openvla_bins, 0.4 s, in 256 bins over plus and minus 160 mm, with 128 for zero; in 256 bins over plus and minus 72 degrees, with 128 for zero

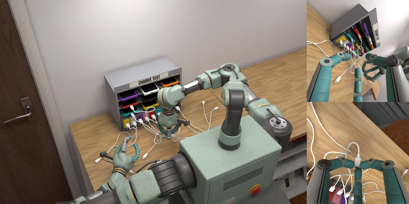R 72 155 1604, 3 75 66, -85 36 -38, 11, tips 0 -17 132, 10 7 132, -9 6 132. L -108 182 1503, 18 -65 74, -3 -76 -65, 43, tips 0 30 146, 25 -14 146, -26 -15 147. Base. Camera 1253, -3 -75 -66

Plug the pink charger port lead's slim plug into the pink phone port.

146 105 140 130 173 166 0 128 128 128 128 128 128 128 128 128 195 113 155 128 128 128 78 128 128 128 128 128 128 128 128 128 128 128 128
